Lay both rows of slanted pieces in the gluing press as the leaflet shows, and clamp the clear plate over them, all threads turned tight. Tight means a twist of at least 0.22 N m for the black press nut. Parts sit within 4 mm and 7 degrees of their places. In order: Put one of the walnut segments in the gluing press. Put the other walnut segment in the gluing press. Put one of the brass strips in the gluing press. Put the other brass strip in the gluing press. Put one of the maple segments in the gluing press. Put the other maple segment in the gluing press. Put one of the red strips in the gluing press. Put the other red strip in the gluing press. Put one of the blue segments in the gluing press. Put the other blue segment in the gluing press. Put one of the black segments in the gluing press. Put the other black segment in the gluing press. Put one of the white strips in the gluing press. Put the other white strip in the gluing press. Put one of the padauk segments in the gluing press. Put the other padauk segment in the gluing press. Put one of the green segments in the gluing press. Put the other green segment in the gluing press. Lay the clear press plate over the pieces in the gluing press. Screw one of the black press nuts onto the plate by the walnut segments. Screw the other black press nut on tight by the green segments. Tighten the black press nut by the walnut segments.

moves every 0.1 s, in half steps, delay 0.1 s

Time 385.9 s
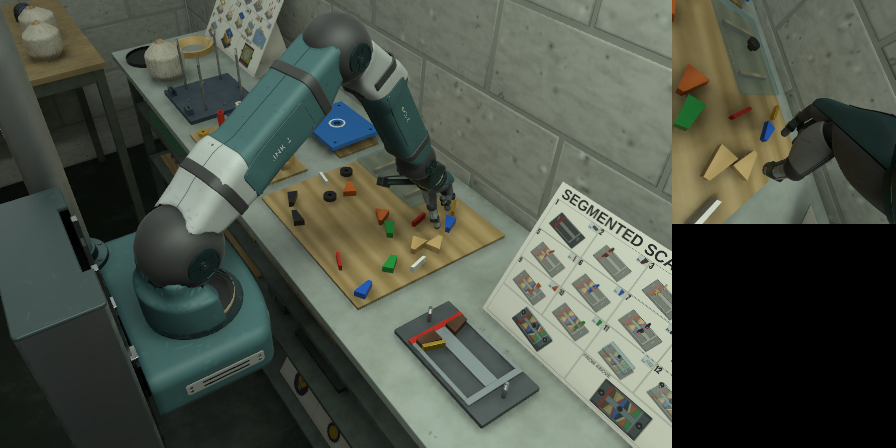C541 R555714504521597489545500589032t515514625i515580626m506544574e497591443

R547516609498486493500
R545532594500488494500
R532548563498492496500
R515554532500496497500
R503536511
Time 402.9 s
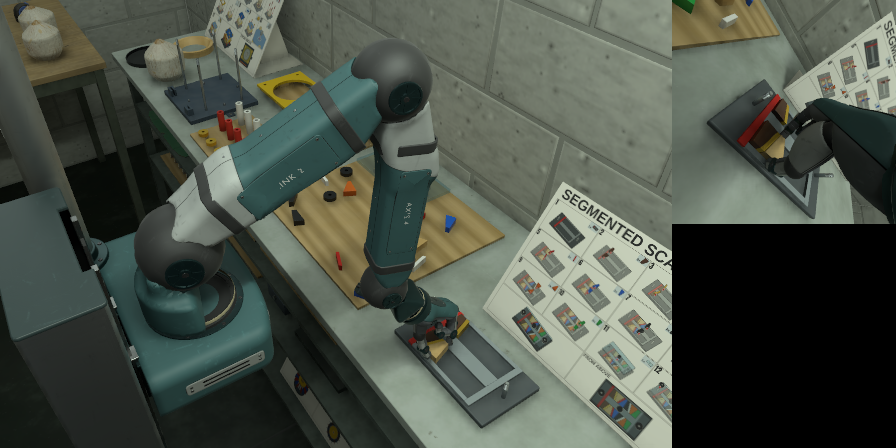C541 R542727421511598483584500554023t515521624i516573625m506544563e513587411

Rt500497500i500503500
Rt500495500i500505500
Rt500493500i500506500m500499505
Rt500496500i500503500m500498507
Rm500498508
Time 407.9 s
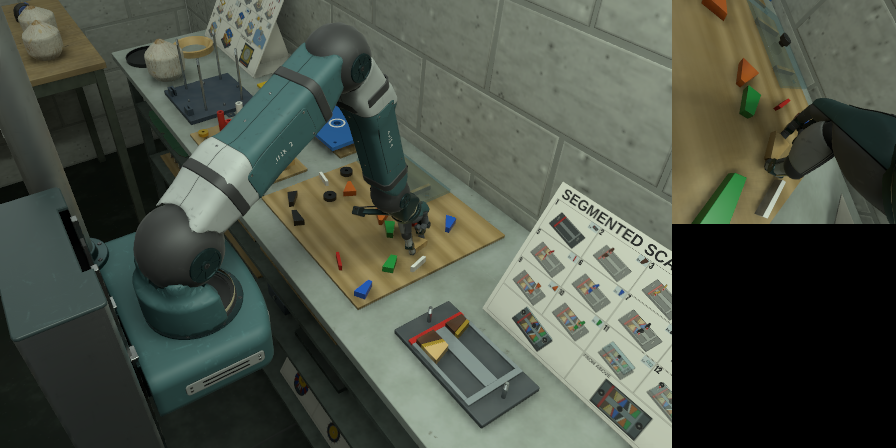C541 R540729495516598491548500588024t515520624i515573625m506544573e497596446

Rt500509499m500500497
Rm500500497
Rm500500497
hold
R500494500i500492498m500500497
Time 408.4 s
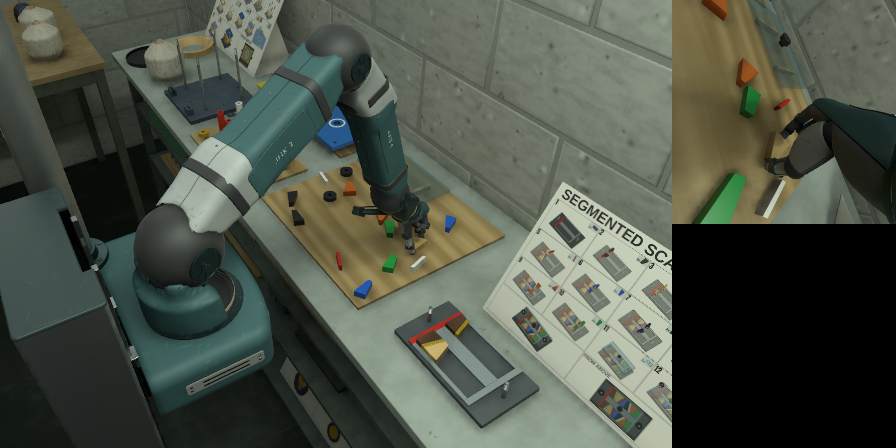C541 R540729495516598491548500588023t515520625i516572626m506544568e497596446

R500468497
R498440490
R496426456499506501500i501492499m500501497
R495430418496512504500
R501456388495518506500
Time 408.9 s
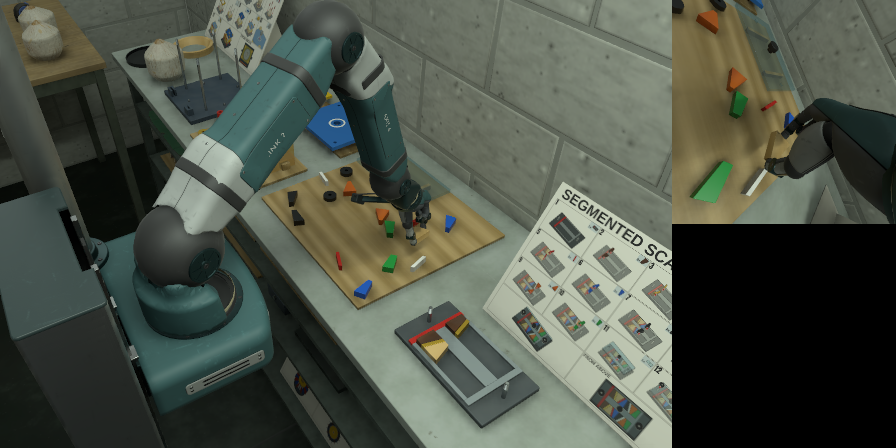C541 R539717489515598490551501586023t515520625i515573625m506544564e494587442

R510484369495524506500
R523498363495528506500
R538500362495530506500
R550502363496534507500
R562504368496534507500
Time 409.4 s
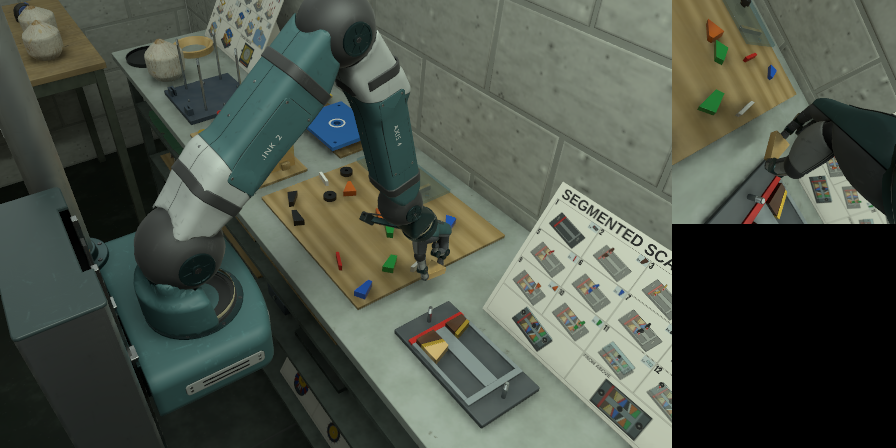C541 R544713455507598484570507572023t515520625i515573625m506545563e497576425

R568516379496532507500
R568532394497528506500
R549552431497518503500
R522562466499508501500
R508542485
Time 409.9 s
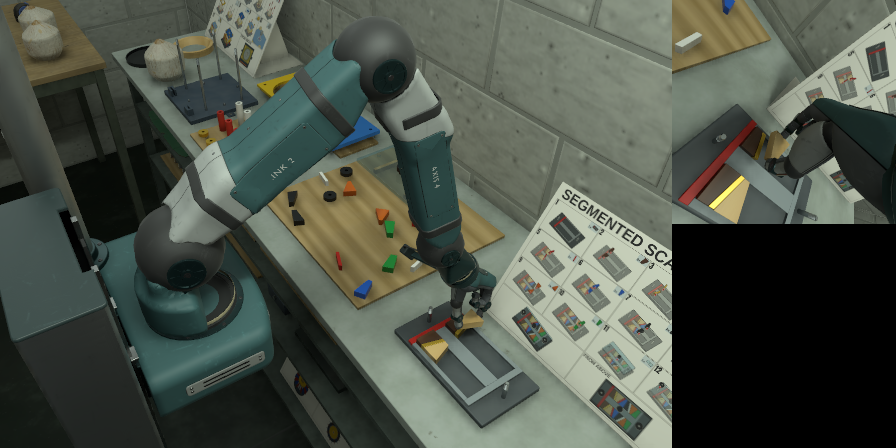C541 R558721431497598481584512553023t515520625i515573625m506545563e508581412

R504514493
hold
hold
hold
hold
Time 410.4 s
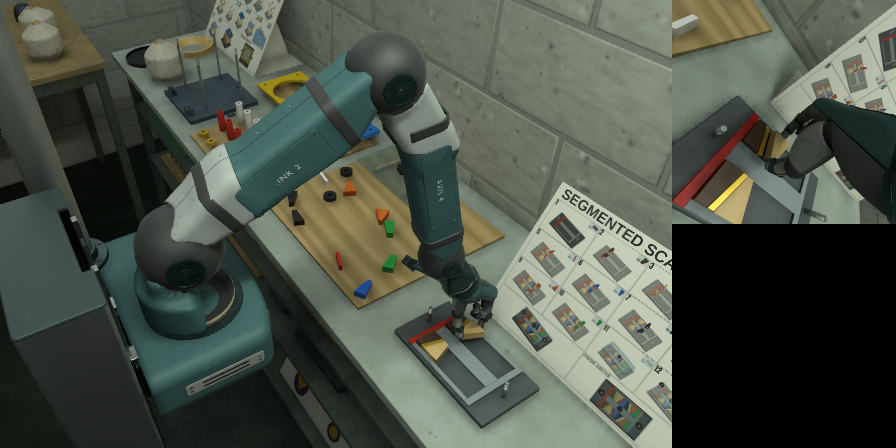C541 R558724429498598481584512552023t515520625i515573625m506545563e511585412

R500500500
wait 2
R497508503
R499516504501498499500
R502512504
R503504503
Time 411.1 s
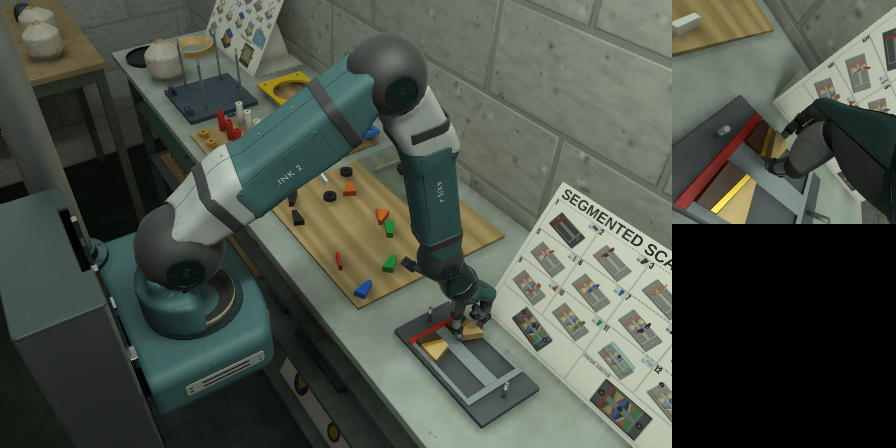C541 R558726430498598481584512553023t515520625i515573625m506545563e512587413

R500500500503500494500
R497502500504500487500
R494504500506500484500
R494504500505500486500
R494502500502500491500
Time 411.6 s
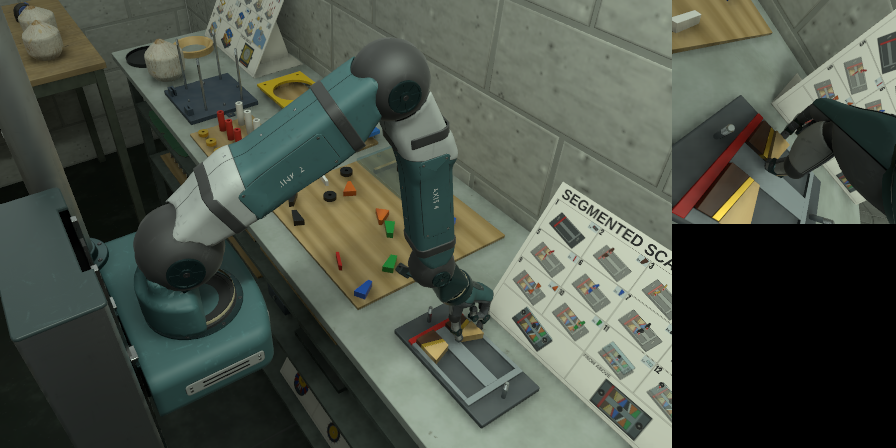C541 R558727430506598484585504553024t515520625i515572625m506545563e513588413

R496500502
hold
R499500501500500500500
hold
hold
Rt500506499i501494499
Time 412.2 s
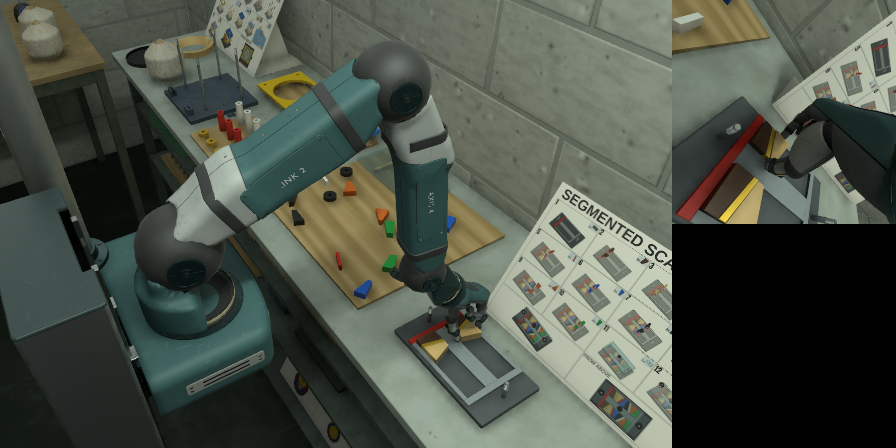C541 R557727431510598485584500554024t515519625i515573626m506545563e513589414

Rt500502500i500498500
Rt500499500i500501500
Rt500497500i500503500
Rt500495500i500505500
Rt500494500i500507500m500499505
Rt500496500i500504500m500498507
Rt500499500m500498508
Rm500500506
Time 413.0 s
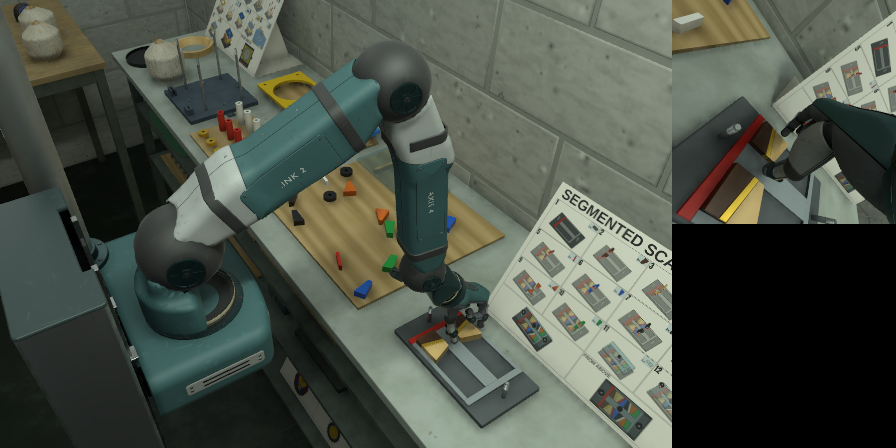C541 R557727431510598485584500554033t515513625i515580626m506543568e513589414

Rm500501504
R500494500m500501503
R497470500
R489446503499496499500
R457440518497486497500
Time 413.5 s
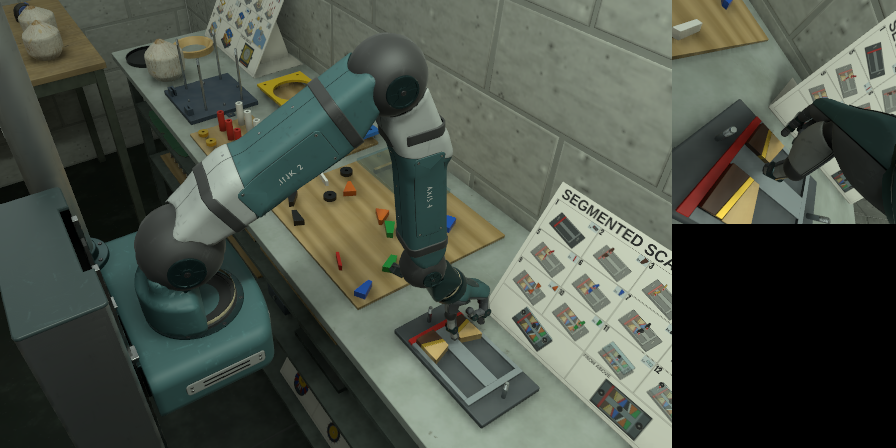C541 R557723431510598485584500554032t515514625i515580626m506543574e512586413

R420450536496476496500
R395472551493466493500
R385490563492458491500
R384500573492452491500
R388504580492448491500
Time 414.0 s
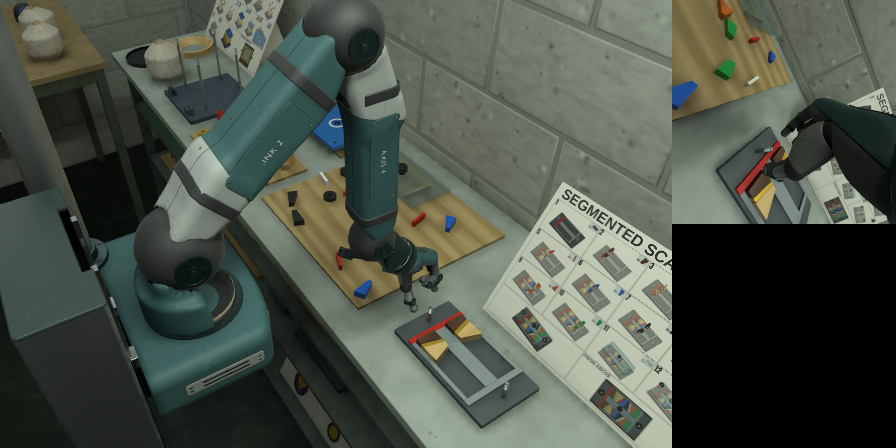C541 R533714442521596484565498576032t515514625i515580626m506543574e499575420

R392504588492444488500
R393502595494442486500
R399502601495444488500
R407506604497446489500
R417518602498452490500
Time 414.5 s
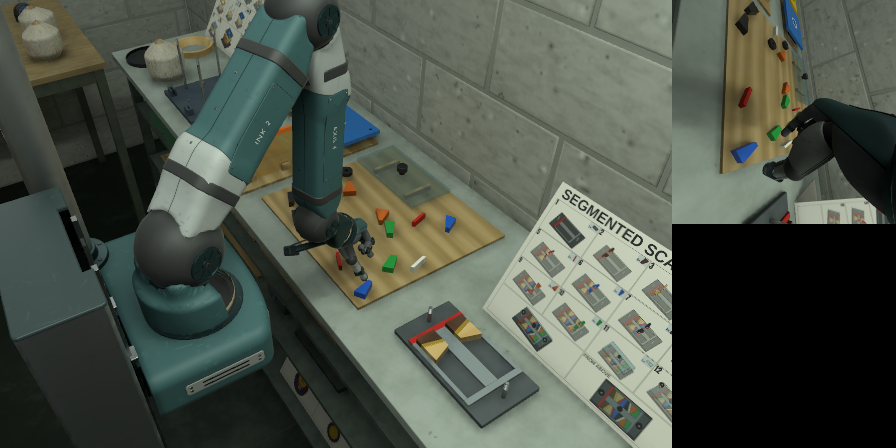C541 R508714466539592493519500598032t515514625i515580626m506543574e486576438

R430532593500460492500
R453548565500474494500
R472554537501484496500
R485536516
hold
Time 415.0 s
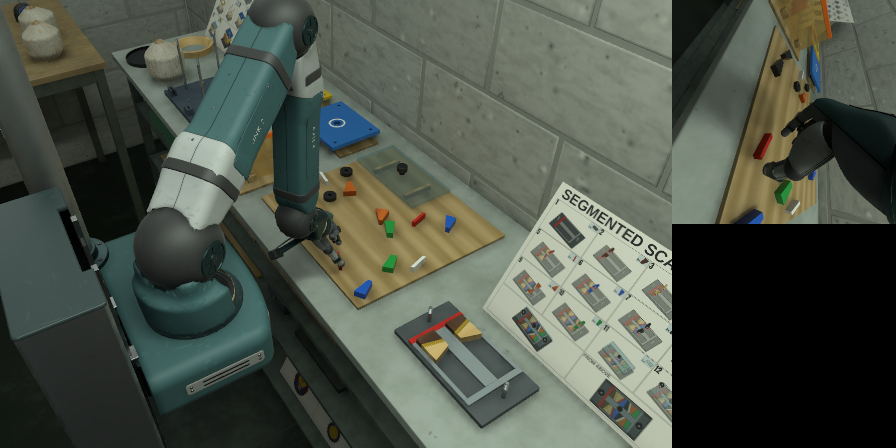C541 R496724483546589503493501600032t515514625i515580626m506543574e478586453

hold
hold
hold
hold
hold
R503510500
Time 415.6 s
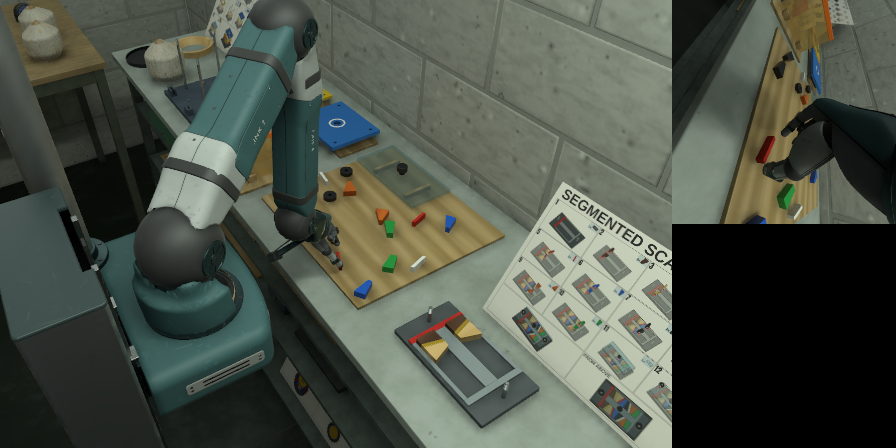C541 R495725484545589503493500600032t515514625i515580626m506543574e477588454

R506518503
R506514503
R501506501
R499508499
R500514500
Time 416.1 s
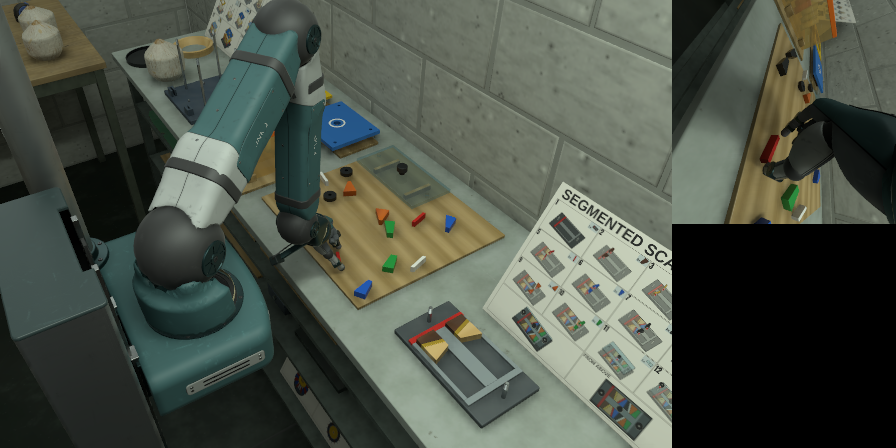C541 R496728484546589503493500600032t515514625i515580626m506543574e478591456

R500512500
hold
hold
hold
Rt500505500i500495500
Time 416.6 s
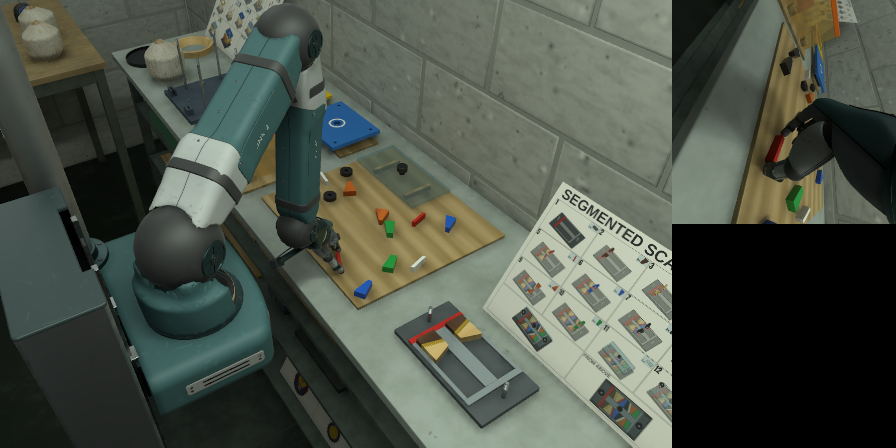C541 R495730484546589503493500600032t515514625i515580626m506543574e479593457

hold
Rt500505500i500495500
Rt500505500i500495500
Rt500502499i500497499
Rt501506499i501493499m500500498
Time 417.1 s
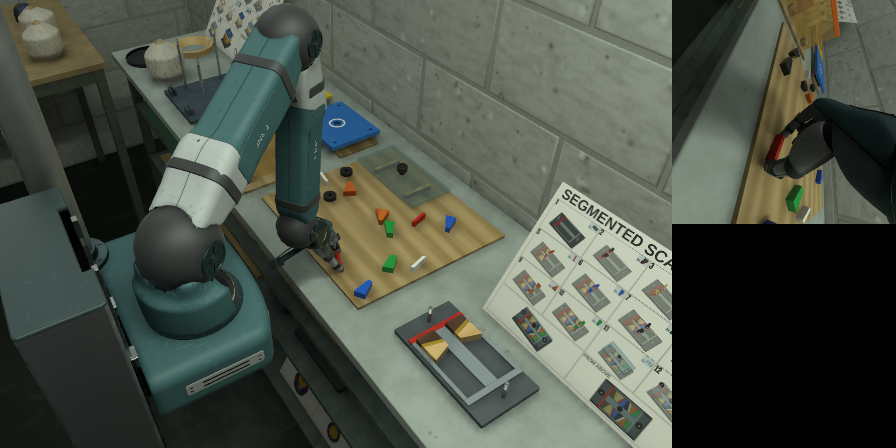C541 R495730484546589503493500600026t515518625i515575626m506543574e479593457

Rt501508498i501492498m500500497
Ri501493499m500500497
Rt501509499i501492499m500500497
Rm500500497
Rm500500497
hold
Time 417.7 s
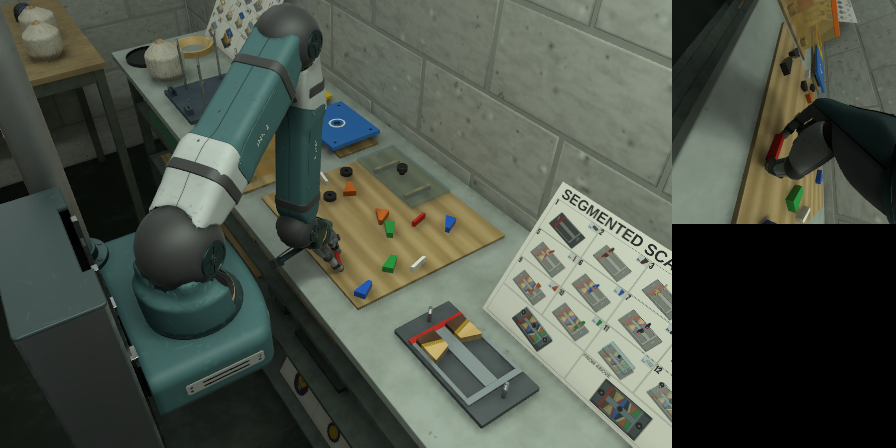C541 R495730484546589503493500600024t515520624i516573625m506544569e479593457

R501494499t500508499m500500497
R501468499
R504440493500502500500
R515426460499508501500t501508499i500492499m500500497
R528430426495518503500
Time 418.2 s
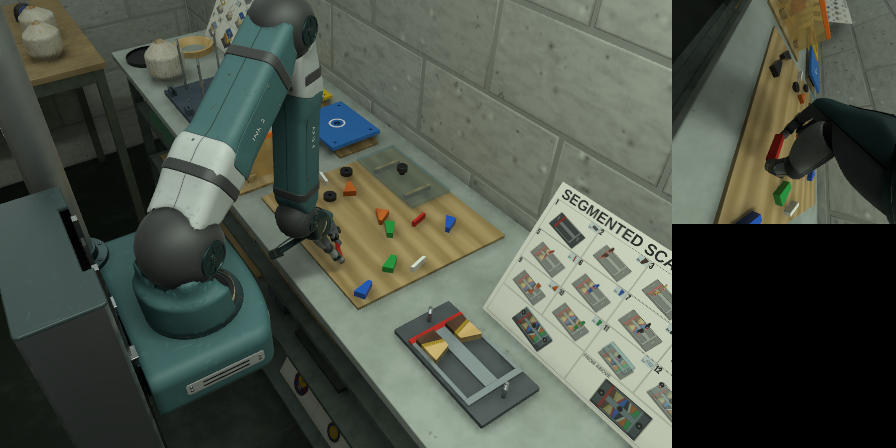C541 R496721482546589503494500600024t515520624i516573625m507544566e477586453

R551456406495528506500
R572484398495536506500m500501499
R588496396495540506500
R594500391495544506500
R592500381495546506500
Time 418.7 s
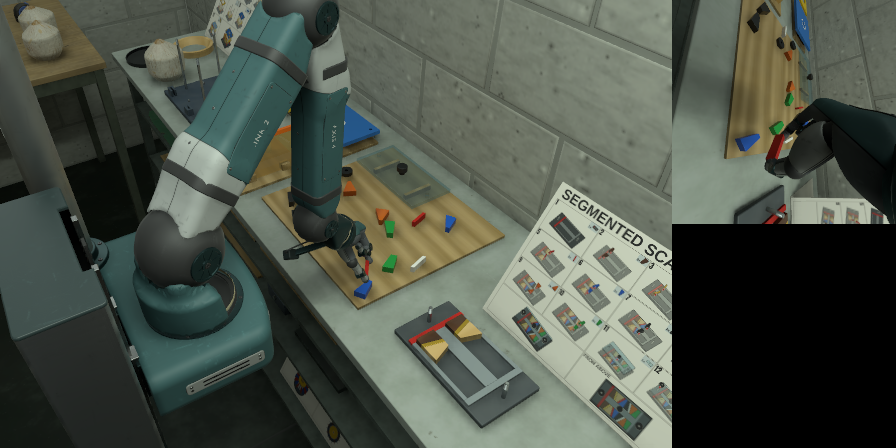C541 R512713457539591486524505597024t515520624i515573626m506545563e486574436

R586500373493546507500
R587500376493546507500
R590502382496544507500
R593516398497540506500
R593534417497532503500
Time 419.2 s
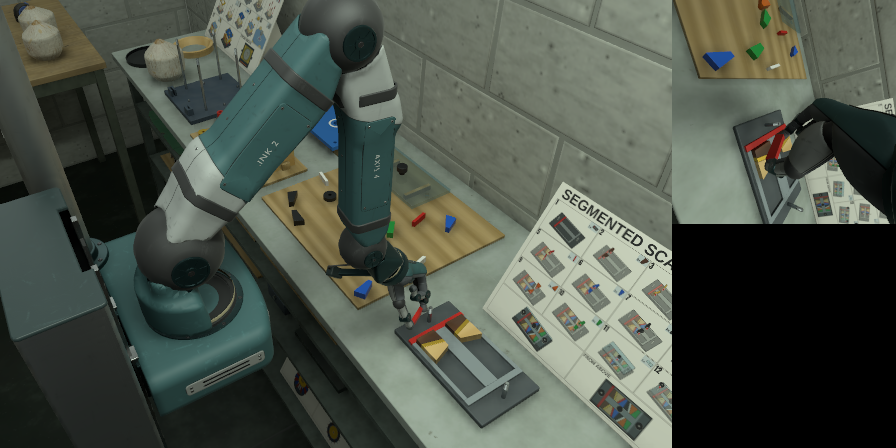C541 R534714426523593470560511579024t515520624i515573626m506545563e498572415

R564552447499518501500
R530560473499508501500
R511542488
R503516494
hold
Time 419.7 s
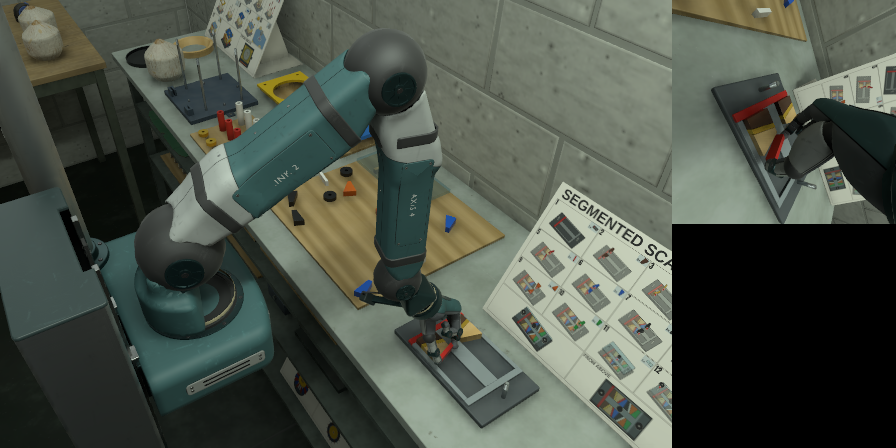C541 R545725417517593466569513571024t515520624i515573626m506545563e511583409

hold
hold
hold
hold
R500504503501504501500
R502508504504508504500
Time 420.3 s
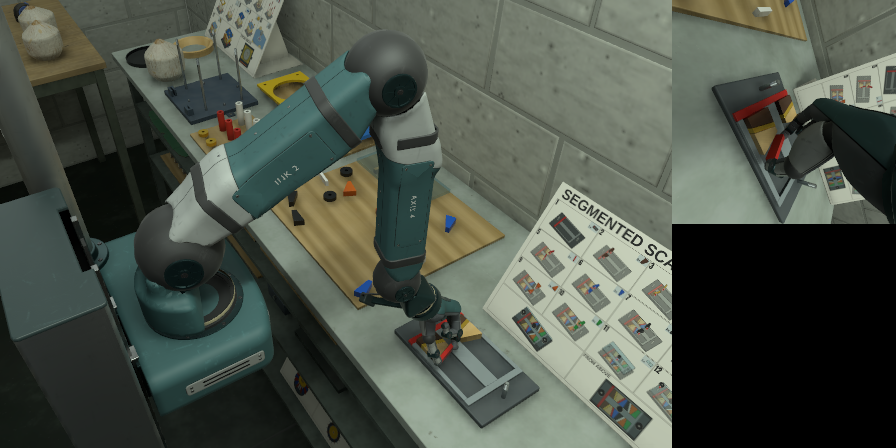C541 R545725417517593466569513571024t515520624i515573626m506545563e511584409

R503506503
R503502503
R500502500503500494500
R496504499505500486500
R493504499506500481500
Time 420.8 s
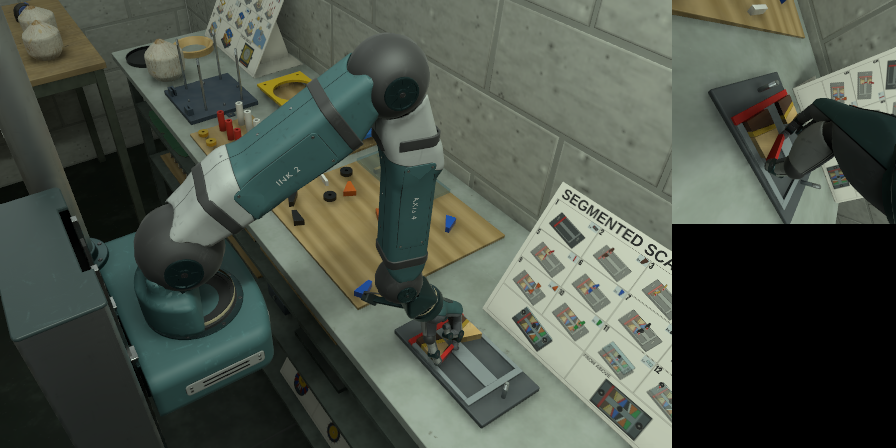C541 R545727417516594468572511569024t515520624i515573626m506545563e512585410

R493504499505500483500
R494502500502500489500
R496502502501500496500
hold
hold
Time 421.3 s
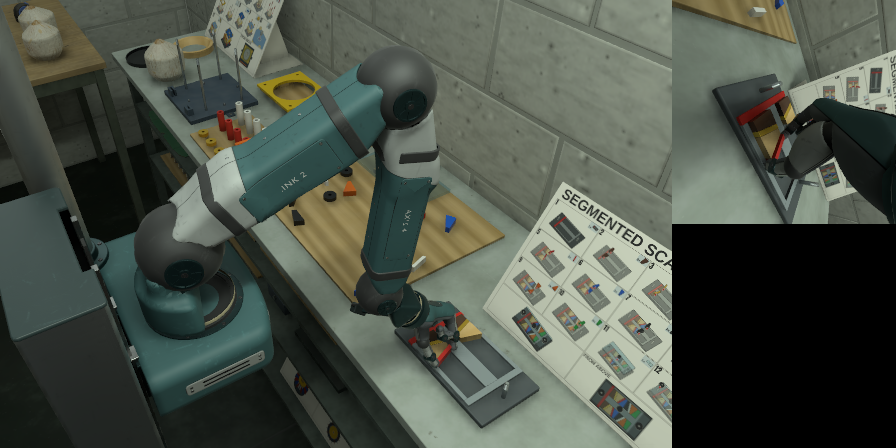C541 R544727418527592472572500569024t515520624i515573626m506545563e514589411

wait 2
Rt500504499i500496499
Rt500499500i500499500
Rt500498500i500502500
Rt500496500i500504500
Rt500495500i500506500m500499503
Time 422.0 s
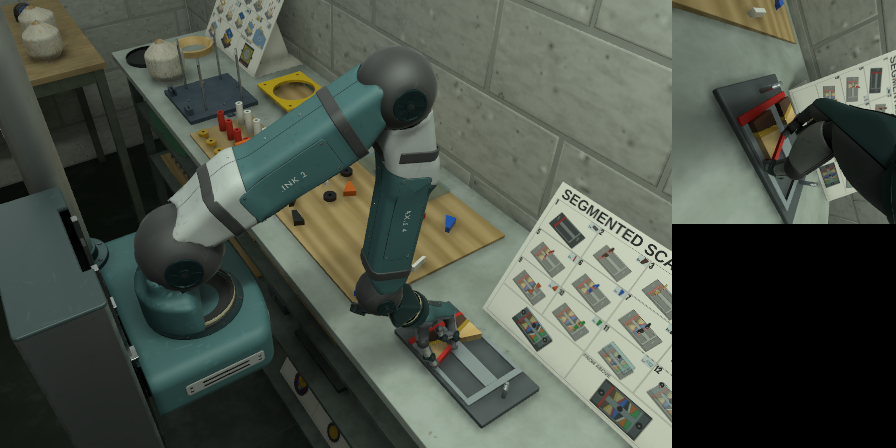C541 R544727418527592472572500569027t515518624i515575626m506545563e515589411

Rm500500506
Rt500498500i500502500m500498507
Rm500500506
Rm500500505
hold
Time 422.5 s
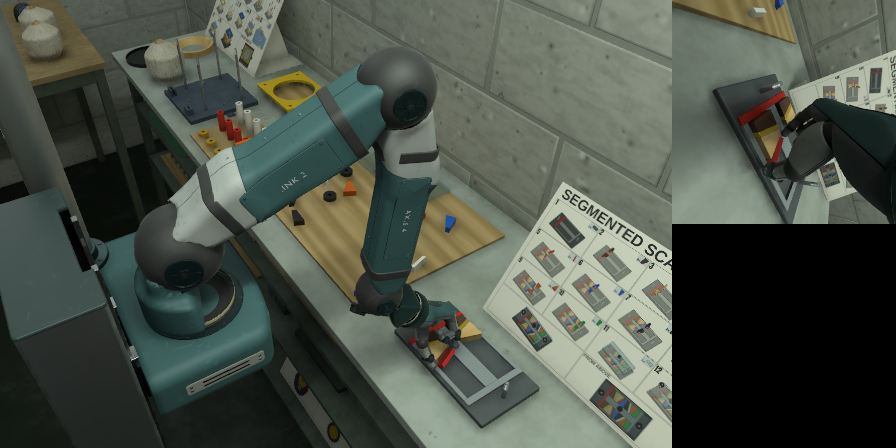C541 R544727418527592472572500569033t515514624i515580626m506543571e515589411

R500484503m500500502
R499454504500500500500m500500501
R492438527503496503500
R481442566504488504500
R476462602507482507500
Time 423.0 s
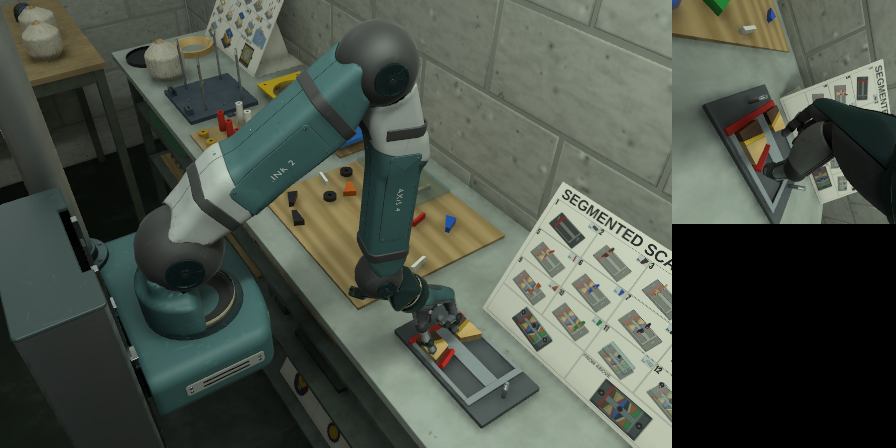C541 R543718422526593474571500571033t515514624i515580626m506544574e509581411

R474484625509482508500
R478496633510484509500
R482498637512486511500
R487500641512490513500
R491500645512492513500
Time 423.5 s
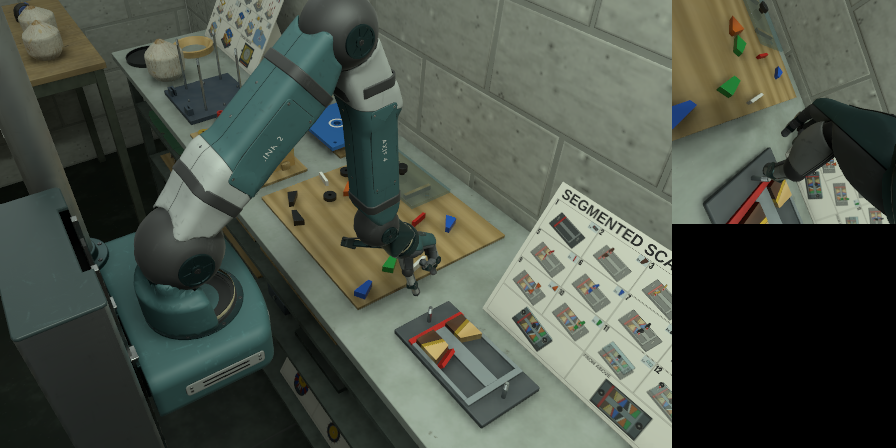C541 R537714455522597486559499581033t515514624i515580626m506544574e497576425

R498500643512496513500
R505500641509498514500
R511500641509500514500
R515502642509502514500
R520510633508504512500
